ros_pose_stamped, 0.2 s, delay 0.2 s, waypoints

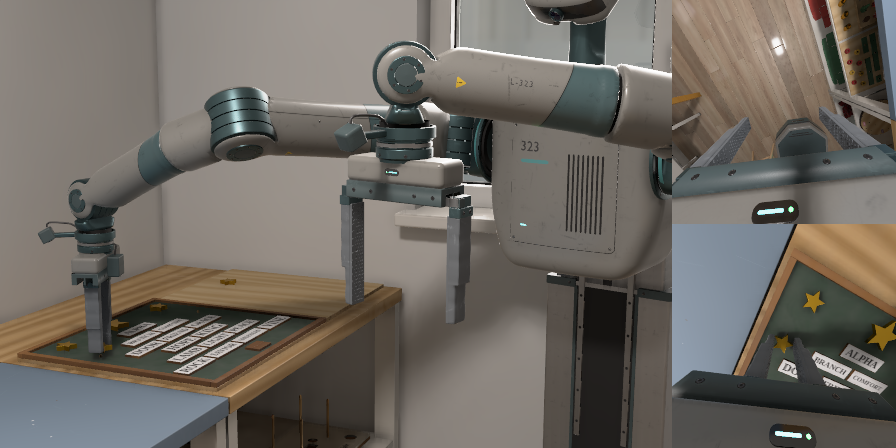R 530 -686 38, 0 0 -100, -84 -54 0, 35. L 709 92 273, 0 0 -100, 0 -100 0, 128. Camera 1659 752 572, -77 -61 -18, -62 78 0
right_pose: {position: {x: 0.5300, y: -0.6857, z: 0.0382}, orientation: {x: -0.878, y: 0.478, z: -0.001, w: 0.001}}
right_gripper: {position: 0.0351}
left_pose: {position: {x: 0.7092, y: 0.0916, z: 0.2726}, orientation: {x: -1.000, y: 0.000, z: 0.001, w: 0.000}}
left_gripper: {position: 0.1280}

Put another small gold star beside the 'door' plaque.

right_pose: {position: {x: 0.5302, y: -0.6863, z: 0.0353}, orientation: {x: -0.882, y: 0.471, z: 0.001, w: -0.003}}
right_gripper: {position: 0.0251}
left_pose: {position: {x: 0.7091, y: 0.0920, z: 0.2722}, orientation: {x: -1.000, y: 0.000, z: 0.001, w: 0.000}}
